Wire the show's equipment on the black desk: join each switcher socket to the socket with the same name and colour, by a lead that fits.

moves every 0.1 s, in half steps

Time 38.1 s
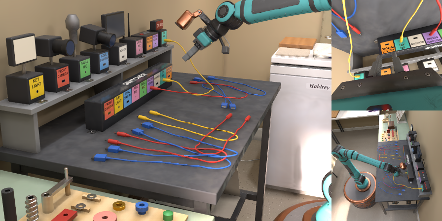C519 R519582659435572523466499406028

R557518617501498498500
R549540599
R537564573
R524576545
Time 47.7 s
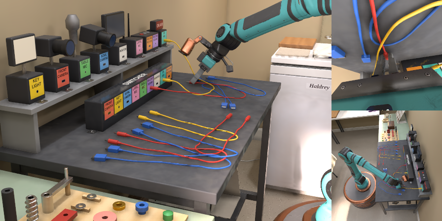C519 R526611677443581514476499403010

hold
hold
R506478496
R508456495502502501500
R515422493502504501500
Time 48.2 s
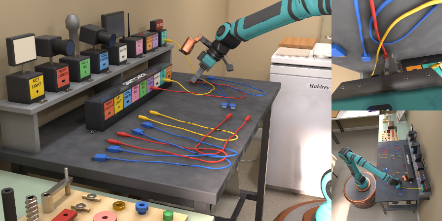C519 R527609676443581514476499403010

R515398493
R510378497500506500500
R497370501500506500500
R473374516500510500500
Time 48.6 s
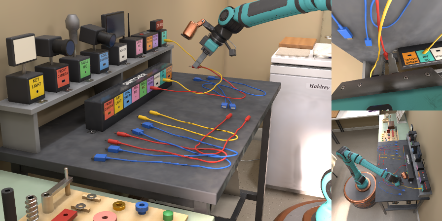C519 R528592676443581516473500404010

R445386527502510501500
R415412541502512501500
R392438550502512501500
R385462552501512503500
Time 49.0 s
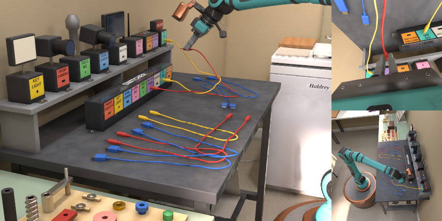C519 R517576682445581519467500405010

R391478547
R410488537501506503500
R430496528
R458498516
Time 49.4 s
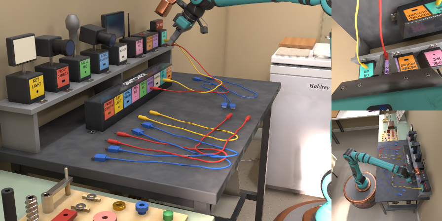C519 R502574689445581522463500407010

hold
R494496500
hold
hold
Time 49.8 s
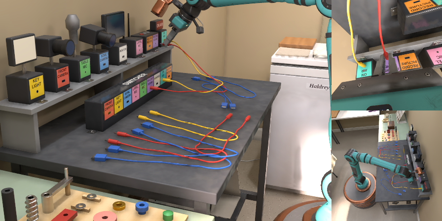C519 R499574690445580522463500407010

hold
R498498499
R494498500
R489500502
R487500501498498499500
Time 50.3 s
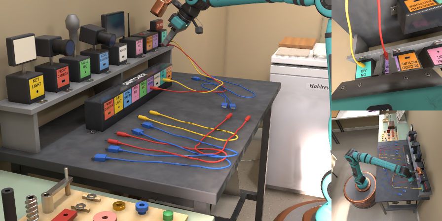C519 R498574690445580522463500407010

R489500502
R489498502
R489496502
R489496502
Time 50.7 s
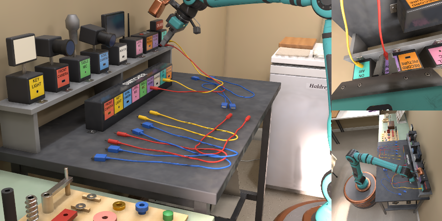C519 R496575691445581521464500407010

R488496504
R488496504
R488496504
R484498503
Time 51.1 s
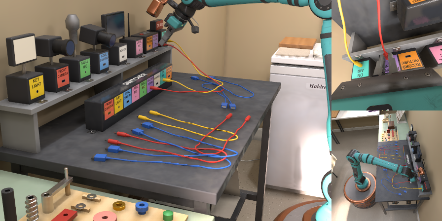C519 R494575692446581520464499407010

R482498504
R481498506
R478500507
R478502507
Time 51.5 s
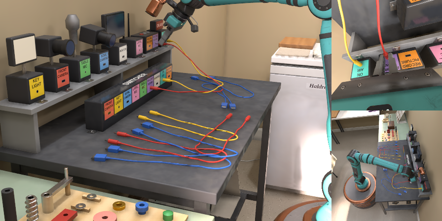C519 R494574692447582520464500407011

R478504507
R479504505
R479502505
R479502505
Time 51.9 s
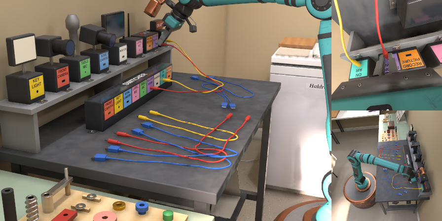C519 R492575692447582520464500407011

R479500505
R479500505
R481500506
R481500506
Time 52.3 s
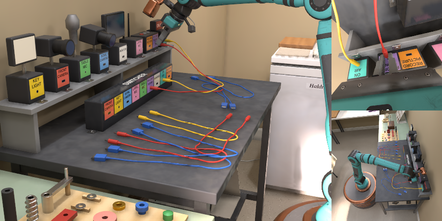C519 R491575693447582520464500407011

hold
hold
hold
hold
R484500503
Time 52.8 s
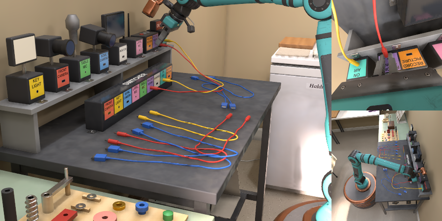C519 R491575693447582520464499407010

R482500504
R479500505
R479500505
R479500505
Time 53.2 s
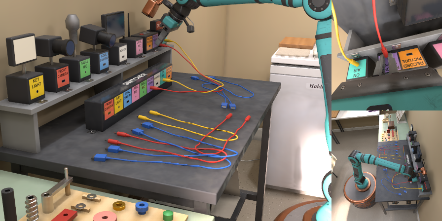C519 R490575693447582520464499407011

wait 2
R483500505
R489500502
R491500501
R496500499
hold
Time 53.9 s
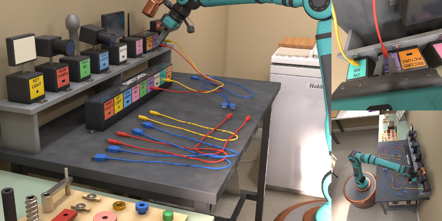C519 R490575693446582520464500407010

hold
hold
R496500499501500503500
R504500495
R519498490
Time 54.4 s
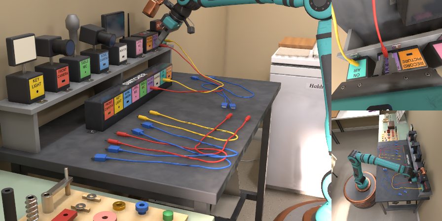C519 R490575693445581521464500407010

R538498482
R558494475
R571496469
R575508464
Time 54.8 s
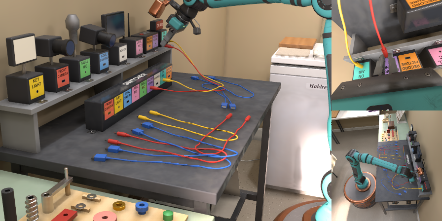C519 R497575690444580521464500407010

R577522458
R575540453
R571558452
R562576453499500497500
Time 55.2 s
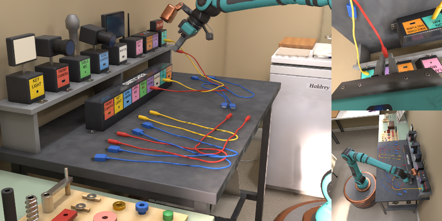C519 R509581684444580521464500407010

R547592460
R527606474
R509608486
R498602495
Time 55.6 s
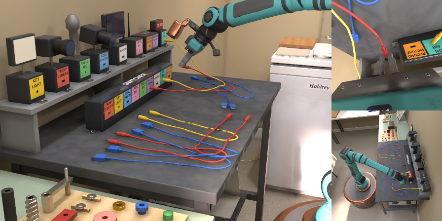C519 R515597679445581521464500407010

R496586499
R498566499
R501546498500500500510
hold
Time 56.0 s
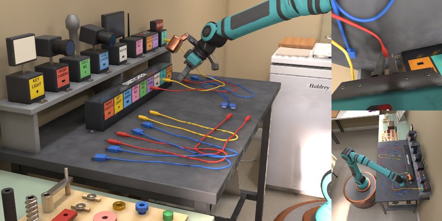C519 R514609679445581521464500407016

hold
hold
hold
hold
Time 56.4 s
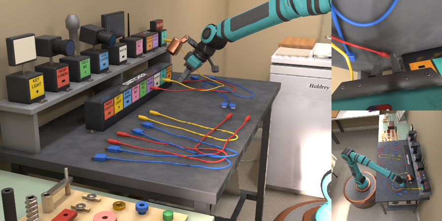C519 R514611679445581521464500407020

R501484496500492500511
R501472496500484500500
R504464495502470501500
R508464496502462501500
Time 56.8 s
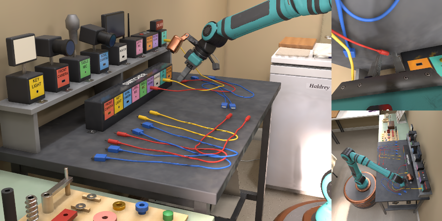C519 R514608679444581517471500404031

R511468498500456500500
R515474499500456500500
R515480501500462500500
R511484500499470502500
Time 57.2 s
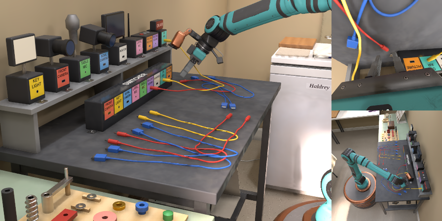C519 R516604679442581504494500400031

R507490498499482502500
hold
R501496496500496500500
hold
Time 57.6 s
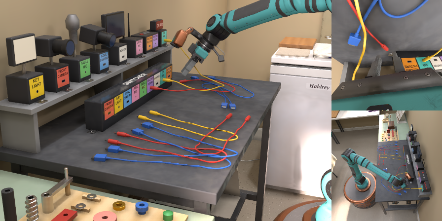C519 R517603679441581499502500400031

hold
hold
R500502500500492500500
R497510501500484500500
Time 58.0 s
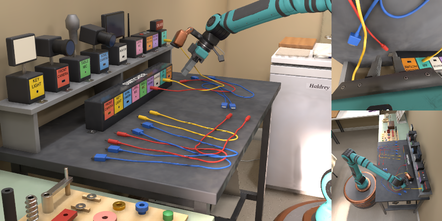C519 R517603679441581498504500400031

R497524503500480500500
R497534501500482500500
R500536500500488500500
R501532498
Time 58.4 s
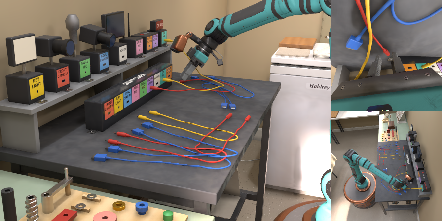C519 R516609679442581492513500401031

R501520498
hold
hold
R501498498500500500468
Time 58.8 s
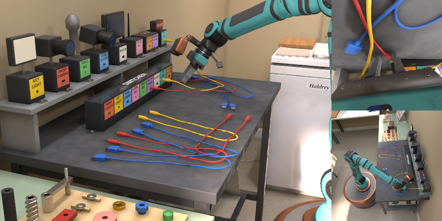C519 R516611679442581492514500401031

hold
hold
hold
R503498497
hold
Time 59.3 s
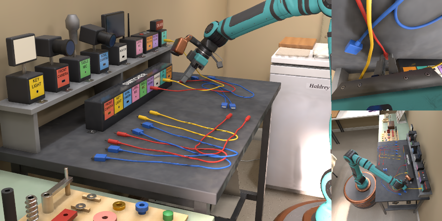C519 R516611679442581492514500401010

hold
R501498498
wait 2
R503482497
R508462496500504500500
R513434494500506500500
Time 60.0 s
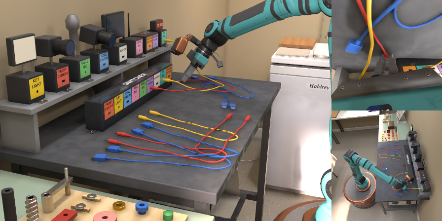C519 R516609679442581492513499401010

R515410493502510501500
R515394495502514501500
R510384497502518501500
R499378504500526500500
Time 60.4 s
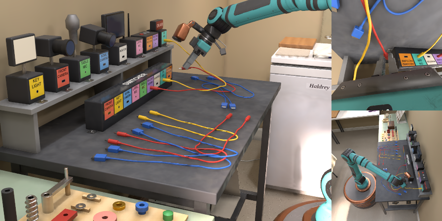C519 R519594679441581496507500400010

R483380511499536502500
R454396526501548503500
R431418537501558503500
R415448541501554503500
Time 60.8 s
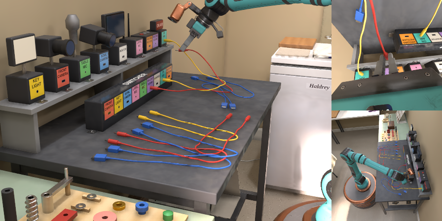C519 R513577682442581509484500401010

R413468540501544503500
R426484533501528503500
R442494525
R465498515502506501500
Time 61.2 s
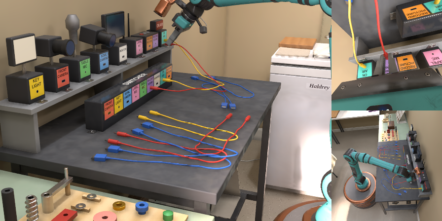C519 R501574689444580521464500407010

hold
hold
hold
hold
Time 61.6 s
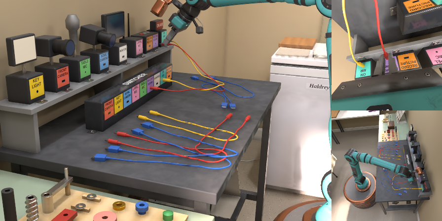C519 R498574690444580522464500407010

hold
R496498499501500503500
R494498500
R489500500500500504500
R489500502500500504500
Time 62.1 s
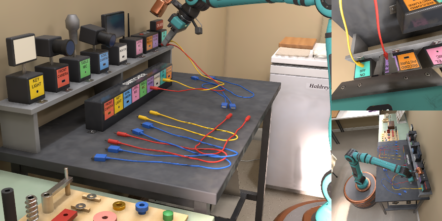C519 R497574690443579522464500407010

R489498502
R489498502
R489498502
R489498502
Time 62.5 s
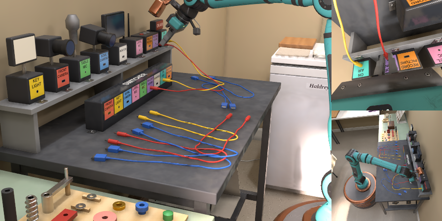C519 R495575691442579522464500407010

R489498502
R490496503
R489496502
R486496503
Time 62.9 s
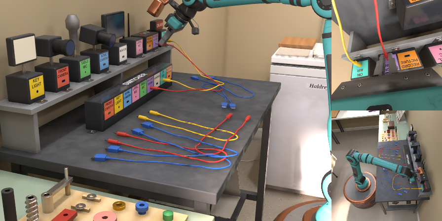C519 R494574691443579522463500407010

R486498503
hold
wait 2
R496498499
R494498500
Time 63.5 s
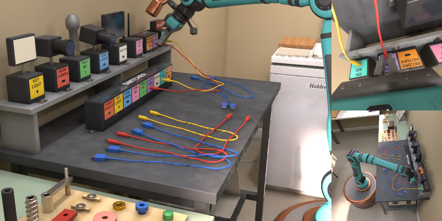C519 R493574692443579522463500407010

hold
R491498501
R489500500
R489500502501500503500
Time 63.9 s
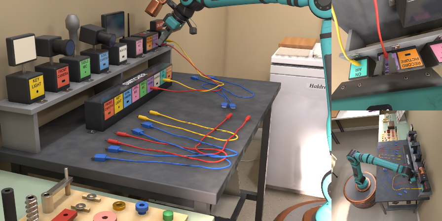C519 R492574692443579522463500407010

R487500501
R489500502
R489500502
R487502501
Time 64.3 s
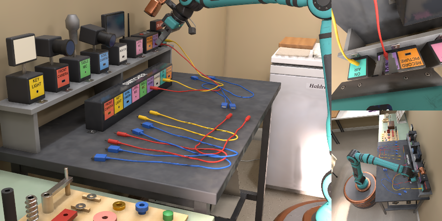C519 R491574692443579522463500407010

R484502503
R483502505
hold
R483502505
